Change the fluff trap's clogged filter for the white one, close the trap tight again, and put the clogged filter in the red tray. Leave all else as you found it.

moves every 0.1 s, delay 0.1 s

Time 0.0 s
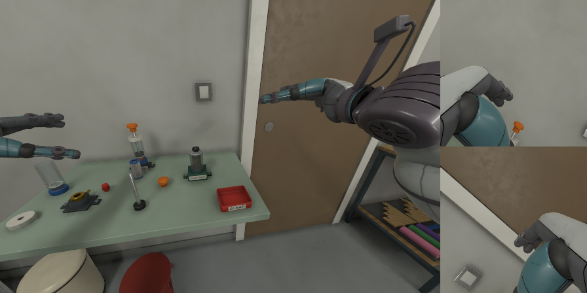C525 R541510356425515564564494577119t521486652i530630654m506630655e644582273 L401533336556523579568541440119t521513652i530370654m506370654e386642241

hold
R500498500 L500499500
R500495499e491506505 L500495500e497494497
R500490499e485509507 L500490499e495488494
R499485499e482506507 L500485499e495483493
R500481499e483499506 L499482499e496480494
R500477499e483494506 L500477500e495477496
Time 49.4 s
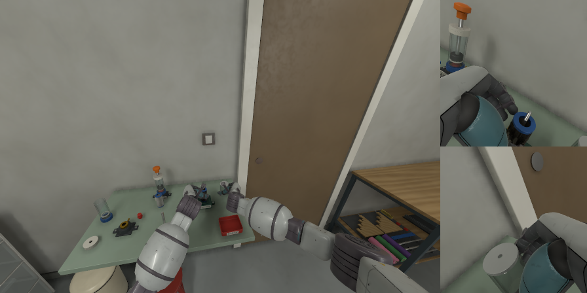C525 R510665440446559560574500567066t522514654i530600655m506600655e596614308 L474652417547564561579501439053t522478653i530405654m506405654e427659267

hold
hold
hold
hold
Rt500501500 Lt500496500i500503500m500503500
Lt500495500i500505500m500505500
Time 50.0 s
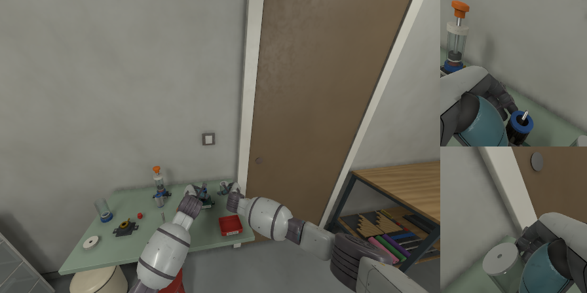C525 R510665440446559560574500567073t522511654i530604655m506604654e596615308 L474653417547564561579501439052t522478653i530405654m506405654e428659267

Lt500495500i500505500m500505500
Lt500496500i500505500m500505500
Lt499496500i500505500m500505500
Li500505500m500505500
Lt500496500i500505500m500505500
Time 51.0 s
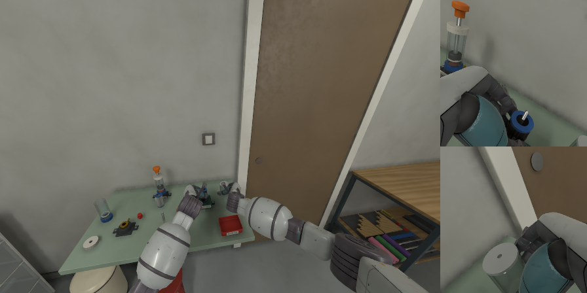C525 R510665440446559560574500567072t521512654i530604655m506604654e596615308 L474653417547564561579501439032t521471654i530416655m506421655e428659267

Lt501494499i500503499
Lt501491498i500505499m500501499
L501496500
L500488500t500492499i500505499m500502499
L500476500t500492499i500506499m500503499
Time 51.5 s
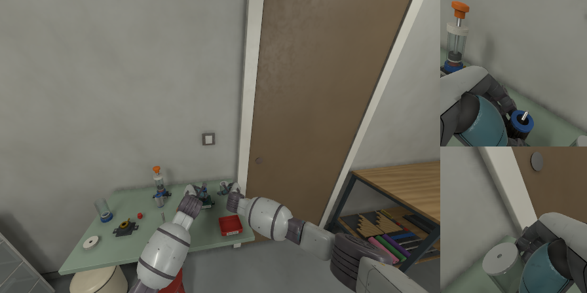C525 R510665440446559560574500567072t521512654i530604655m506604654e596615308 L474652417547564561579501439029t521469653i530417654m506421655e428659267

R500500500 L500465500t500491498m500504498e499494513
L500458500t501490498i500507499m500505499e498491518
L500455500t501489498e499490520
R504494495 L500454499i500507498e500490520
R512482487 L499453498m501504498e500489521
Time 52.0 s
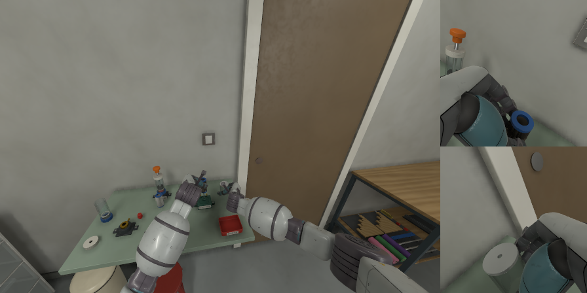C525 R510665440446559560574500567072t521512654i530604655m506604654e596615308 L474633417547563562579501439028t521469653i530418655m505422655e427655274

R518468479 L489461491e492492511
R519458474500501500500 L473476480t501488497i500507498e480498494
R509453475 L459491471t501487497m500505498e469505478
R493449480499502499500 L453498467t501486497i499508498e464506470
R478448486499503499500 L453500467t501485497i499509498e463505467
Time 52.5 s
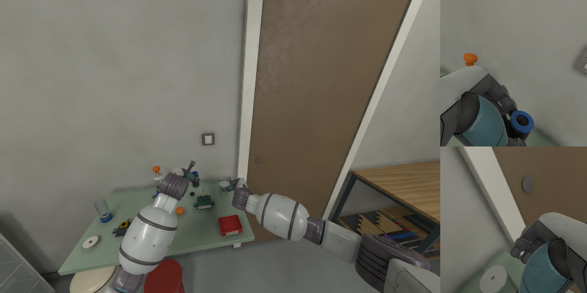C524 R516647429447559561575500566072t521512654i530604655m506604654e609609304 L462619409547564561579501439028t521469653i530418654m506422654e420653275

R468449490499503499500 L453500468e463503466
R461458489499503499500 L453502468e464502464
R454465487499504499500 L454500468m500506498e464499463
R447476485499504499500 L454499467e465497461
R443488484499504499500e452501520 L453500467e465495460
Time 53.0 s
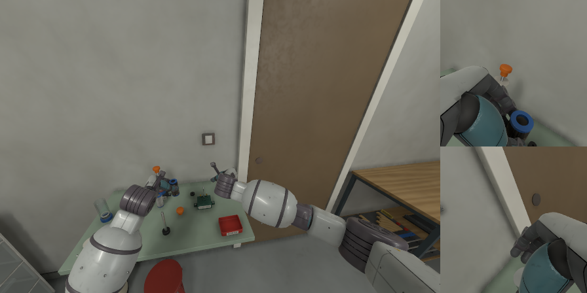C525 R499625423452560563579500561072t521512654i530604655m506604654e602603312 L439619392547563562579501439028t521468653i530418654m505422654e402655257

R441497484498504499500e449505517 L453502467e466494458
R441498484499504499500e447505515 L454500468
R442498484499504499500e445503512 L454499468
R442500483499504499500e444503510 L454500467
R442500482499504499500e443502507 L454501467
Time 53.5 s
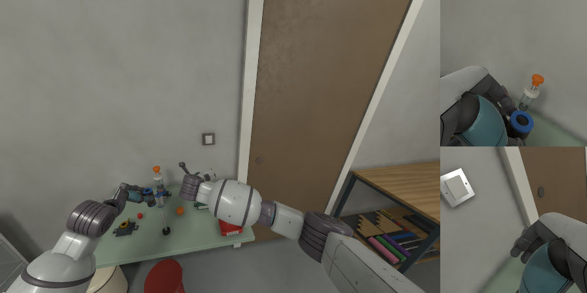C525 R470623415457563565583500555072t521512654i530604655m506604654e577605320 L415619375547563562579501439028t521468653i530418654m505422654e385651235

R442501483499504499500e442502505 L454502467
R443502484499504500500e442500502 L454504468
R444508484499504499500e443493503 L455511468
R446516484499504499500e445488502 L457518470
R449523485499504499500e446494496 L459525471
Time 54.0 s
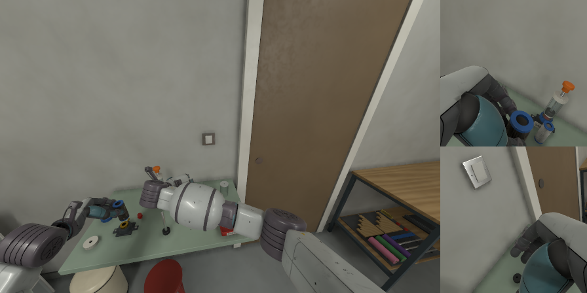C525 R441626407462564567587500549072t521512654i530604655m506604654e547605322 L392622358547563562579501439028t521468653i530418654m505422654e375645210

R456531487499504499500e450505489 L463530475
R463534489499503499500e456510485 L469531479
R473530492500502500500e466509486 L477527484e509498473
R481523494500502500500e475506489 L484521488
R490515497 L491514493
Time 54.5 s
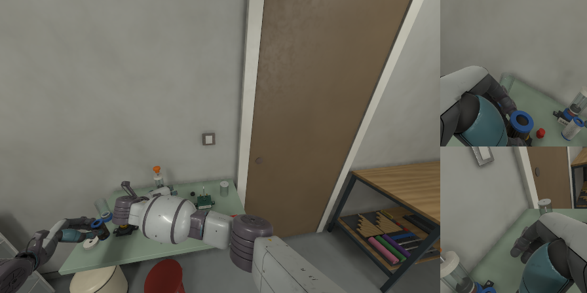C524 R422641401467565568590499544072t521512654i530604655m506604654e523606318 L376636347547563562579501439028t521468653i530418654m505422654e377641189

R496507498 L496506497
hold
hold
R500501500
R497507504t500503500i500497500m500496500
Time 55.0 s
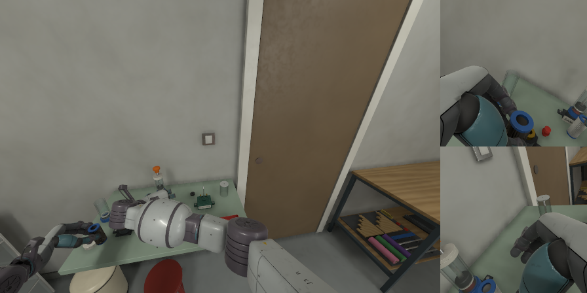C525 R420643400467565568590499544072t521512654i530604655m506604654e519607316 L374639346547564562579501439028t521468653i530418654m505422654e377641186

R494518511t500506500i500495500m500495500
R491528518t500504500i500495500m500495500
R489534523t500504500i500495500m500495500
R488531524t500503500i500495500m500495500e469496488
R489525523t500503500e468492489
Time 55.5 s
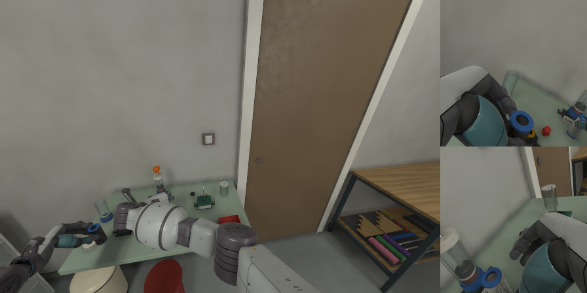C525 R416655408467566568590500544060t522517654i530597655m506597655e512608312 L374639346547564562579501439028t521468653i530418654m505422654e377641186

R491515518t500500499i500499500m500499500e474486494
R495508510t500504500i500497500m500498500e485486500
Rt500501500i500499500m501500500 Lt500485497m501505498
R501499501t500502500i500498500m500499500
Ri500501500m500501500
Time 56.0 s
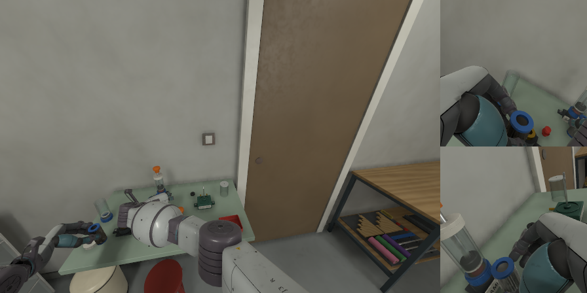C525 R413661414467565568590499544053t522521653i530594655m506594654e501602310 L374639346547564562579501439028t521468653i530418654m506422655e377641186

hold
hold
R505493489
R511485478
R515476473
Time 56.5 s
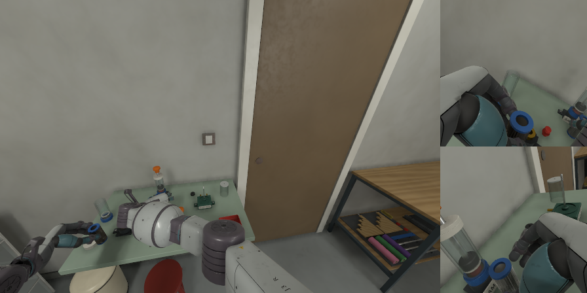C525 R414659411467565568590499544053t522521653i530594655m506595654e504603311 L374639346547563562579501439028t521468654i530418654m506422655e378641186

R515470473e534499515
R512468476e528495513
R509472480e521494510
R506480486
R505485490
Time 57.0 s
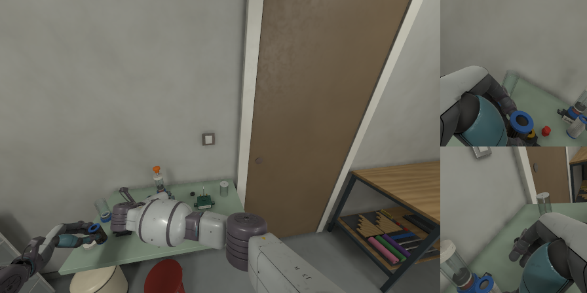C524 R420645400467565568590499544053t522521653i530595655m506595654e520604318 L374639346547563562579501439028t521468654i530418654m506422655e377641186

R503492495
hold
hold
hold
hold
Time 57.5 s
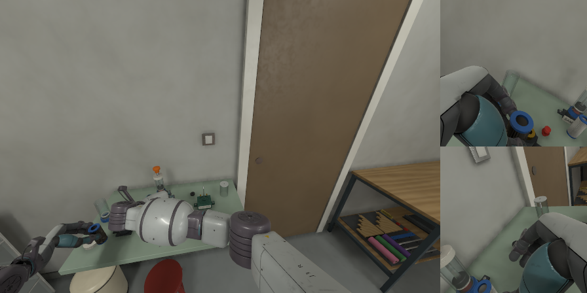C525 R421642398467565568590500544053t522521653i530595655m506595654e522603319 L374639346547564562579501439028t521468654i530418654m506422655e377641186

R495511509
R491524519
R487535526e473503489
R485536528e467500487
R486530528e464497486
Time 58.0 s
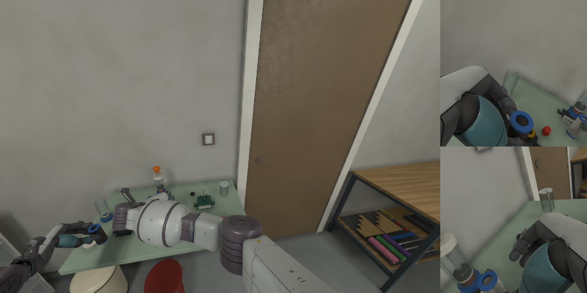C525 R417652405467566568590499544053t522521653i530595655m506595654e515604316 L374639346547564562579501439028t521468654i530418654m506422655e377641186

R488522525e466496486
R492513517
R496506508
hold
hold
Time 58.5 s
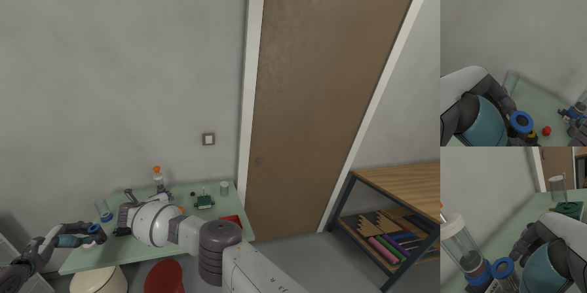C525 R413660414467566568590499544053t522521653i530595655m506595654e501602310 L374639346547564562579501439028t521468654i530418654m506422655e378641186

hold
hold
R505493489
R511485478
R515476472
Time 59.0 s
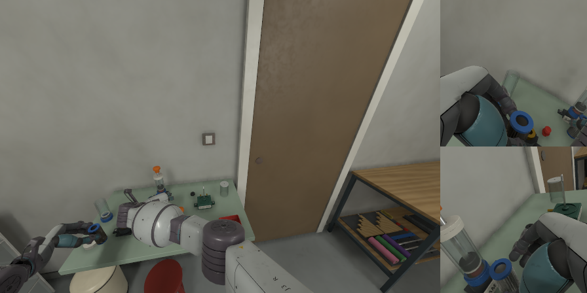C525 R414659412467565568590499544053t522521653i530595655m506595654e504603311 L374639346547563562579501439028t521468654i530418654m506422655e378641186

R515470473e534499515
R512469476
R509472481
R506480486
R504485490
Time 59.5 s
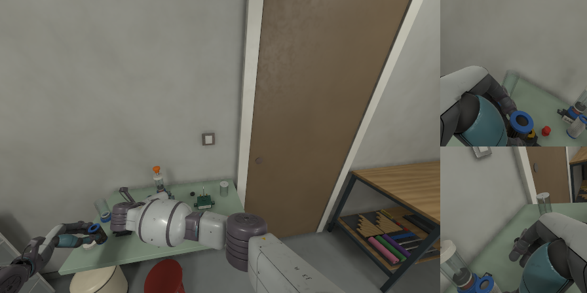C524 R420645400467565568590500544053t522521653i530595655m506595654e519604318 L374639346547564562579501439028t521468654i530418654m506422655e377641186

R503492495
hold
R500499500
hold
hold
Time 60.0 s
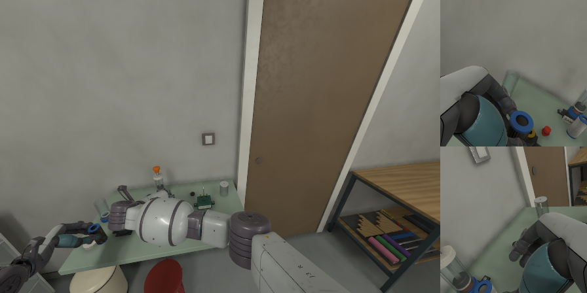C525 R421642398467565568590500544053t522521653i530595655m506595654e522603318 L374639346547564562579501439028t521468654i530418654m506422655e377641186

hold
R496513509e492499498 Lt502485496
R491525519e482501494
R487536526e473503489
R485537528e467503486
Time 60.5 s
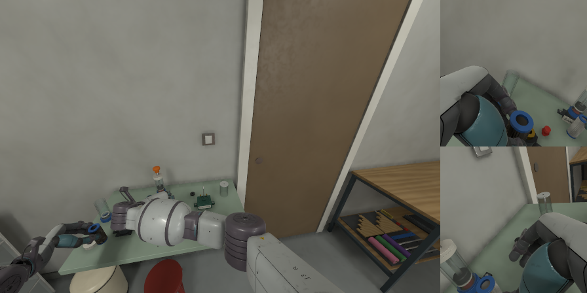C524 R419648403467566568590499544053t522521653i530595655m506595654e518603317 L374639346547564561579501439028t521468653i530418654m506422655e377641186

R486532528e465499485
R488523525
R492512517
R496505508
hold
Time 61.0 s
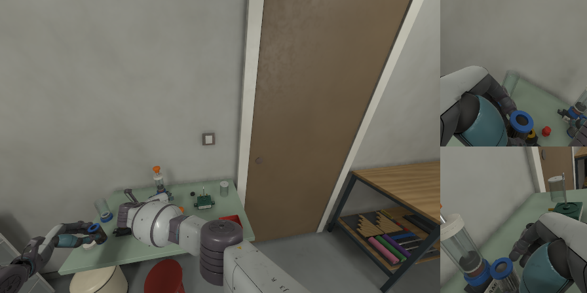C525 R413661414467566568590499544053t522521653i530595655m506595654e502603310 L374639346547564562579501439028t521468653i530418654m506422655e378641186

hold
R501500500
hold
R501500498
R505493489
